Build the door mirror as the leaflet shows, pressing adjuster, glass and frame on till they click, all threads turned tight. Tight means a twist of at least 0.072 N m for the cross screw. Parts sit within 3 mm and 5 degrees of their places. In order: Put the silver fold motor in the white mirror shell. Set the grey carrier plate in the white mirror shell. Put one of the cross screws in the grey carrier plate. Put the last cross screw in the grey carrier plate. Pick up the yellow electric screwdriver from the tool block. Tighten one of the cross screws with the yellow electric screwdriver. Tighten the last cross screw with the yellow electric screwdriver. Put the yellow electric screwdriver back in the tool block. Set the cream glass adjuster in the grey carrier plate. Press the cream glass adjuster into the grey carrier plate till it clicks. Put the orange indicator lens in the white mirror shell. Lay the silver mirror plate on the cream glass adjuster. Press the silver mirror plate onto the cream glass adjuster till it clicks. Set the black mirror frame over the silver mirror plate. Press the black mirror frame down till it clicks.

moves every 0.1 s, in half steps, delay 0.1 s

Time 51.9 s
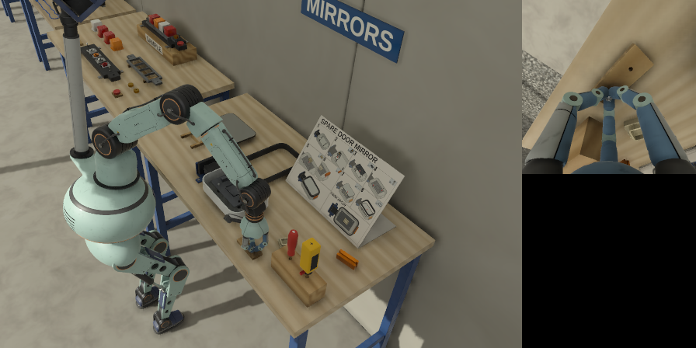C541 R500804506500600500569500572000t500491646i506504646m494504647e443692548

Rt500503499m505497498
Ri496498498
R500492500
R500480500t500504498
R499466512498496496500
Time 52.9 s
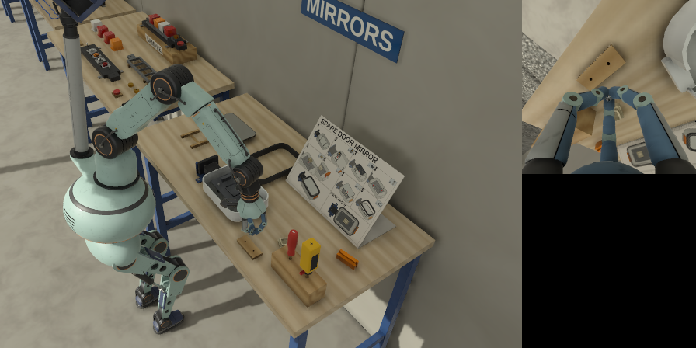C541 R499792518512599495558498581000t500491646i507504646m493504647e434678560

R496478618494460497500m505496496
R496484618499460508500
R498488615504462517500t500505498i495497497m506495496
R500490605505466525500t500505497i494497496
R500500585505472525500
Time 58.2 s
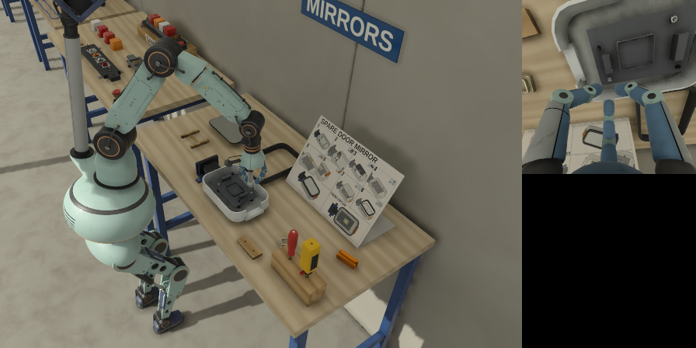C541 R497780564503600500513500599029t500476647i519511647m481511647e425669581

R503392474503564478500
R506406470506570483500
R508426469509574495500
R508444469511574505500
R510456471512566514500
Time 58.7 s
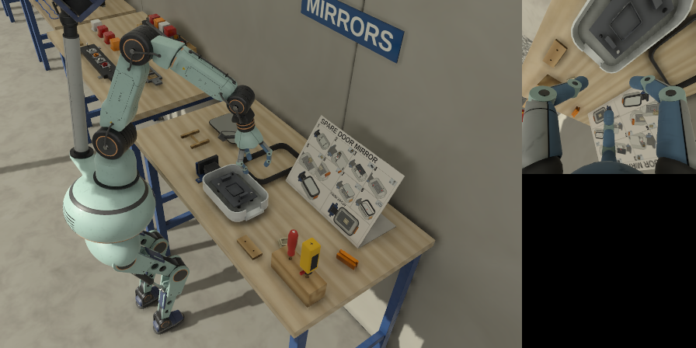C541 R498753557517599497566490574069t500458647i537521647m463521647e410661582

R509462475510558519500
R506472483506544517500
R504480486505532513500
R501488492503518508500
R502496496502510504500
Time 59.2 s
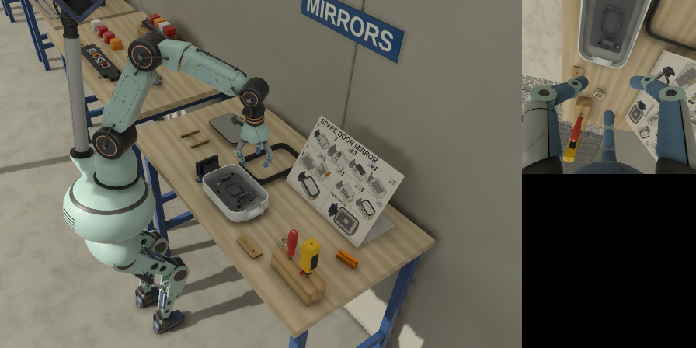C541 R500744551503600500594497533069t500458647i537521647m463521647e417664578

R502500498500504502500
hold
hold
hold
B500498500
B499495500
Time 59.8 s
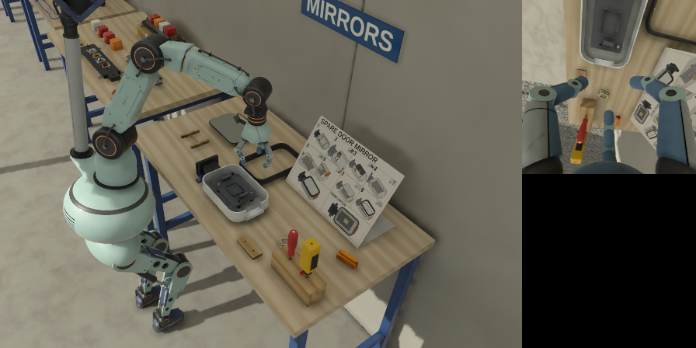C541 R500743551500600501596499529069t500458647i537521647m463521647e419665578

B498491500
R500500498 B497488500
B497484500
B497481500
B496478500
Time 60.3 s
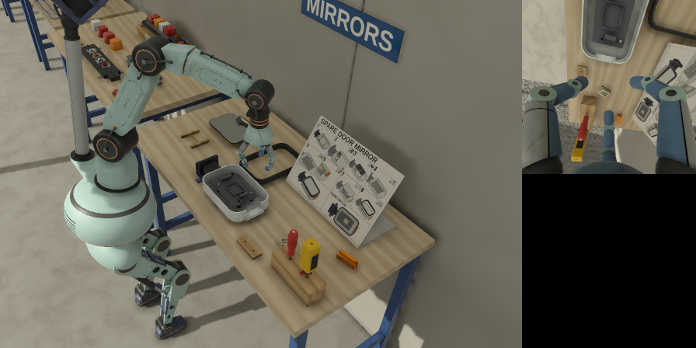C541 R502743546501600501596499529069t500458647i537521647m463521647e421665573

B495475500
B494473500
B494471500
B494468500
B493466500
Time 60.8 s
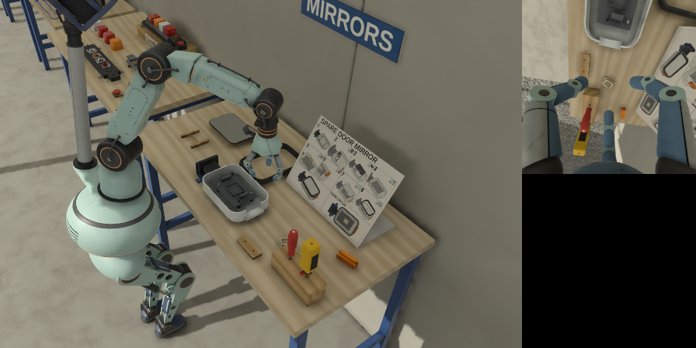C541 R509743533500600501596499529069t500458647i537521647m463521647e428665560

B493464500
B493463500
B493462499
B492462499
B492462500
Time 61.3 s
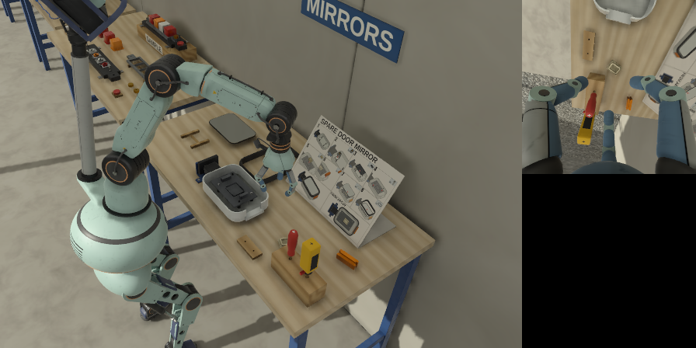C541 R518743515500600501596499529069t500458647i537521647m463521647e437665542

B492462500
B493462500
B493463500
B493464500
B493465500
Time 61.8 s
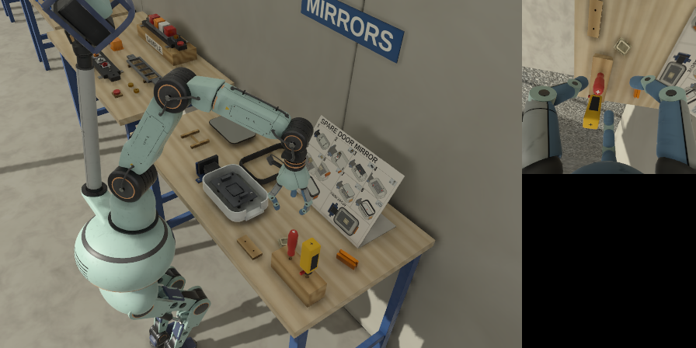C541 R527743496500600501596499529069t500458647i537521647m463521647e446665523

B493467500
B494470500
B495472500
B495474500
B495477500
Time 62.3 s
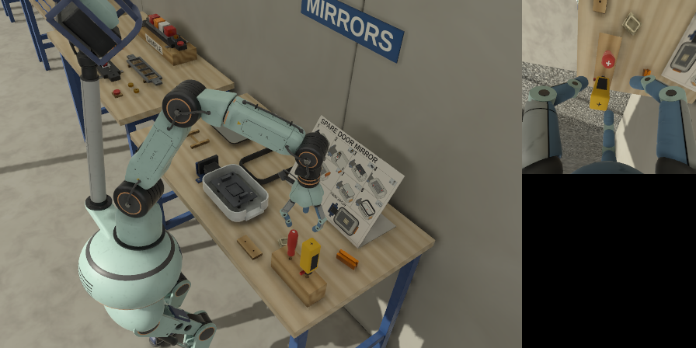C541 R535743480500600501596499529069t500458647i537521647m463521647e454665507

B496480500
B497483500
B497486500
B498490500
B499493500
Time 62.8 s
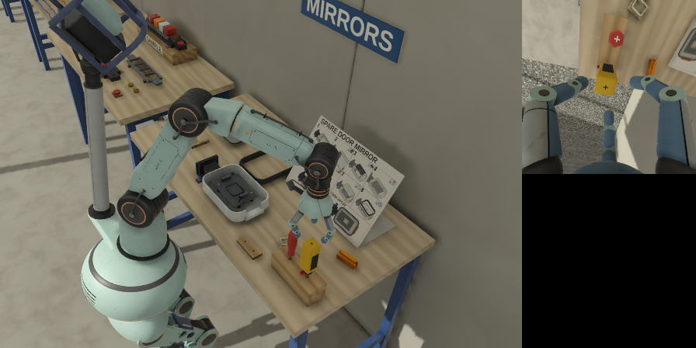C541 R540743470500600501596499529069t500458647i537521647m463521647e459665497

hold
hold
hold
hold
hold
